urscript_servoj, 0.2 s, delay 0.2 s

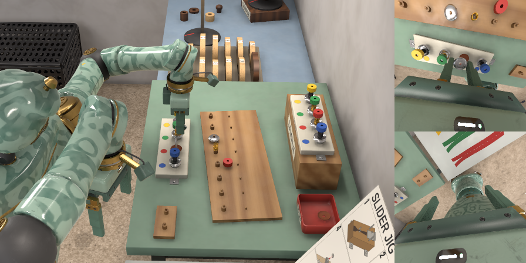R joints 147 8 -86 107 164 -106 133, 348 32 231, 0 0 -100, 0 -100 0, 110. L joints -49 69 88 127 153 -144 92, 317 492 95, -1 0 -100, 31 -95 0, 31. Torso joints 158. Base. Camera 746 -656 1014, -25 75 -61, 95 32 1
servoj([2.5743, 0.1409, -1.5040, 1.8621, 2.8550, -1.8466, 2.3127]) # right
rq_move(0) # right
servoj([-0.8605, 1.2055, 1.5425, 2.2170, 2.6641, -2.5134, 1.6070]) # left
rq_move(184) # left
set_torso([0.158])
set_base([0.000, 0.000, 0.0000])

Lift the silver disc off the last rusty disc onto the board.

servoj([-0.7176, 1.2830, 1.3554, 1.8629, 2.4596, -2.4551, 1.2622]) # left
rq_move(221) # left
set_base([0.000, 0.000, 0.0001])
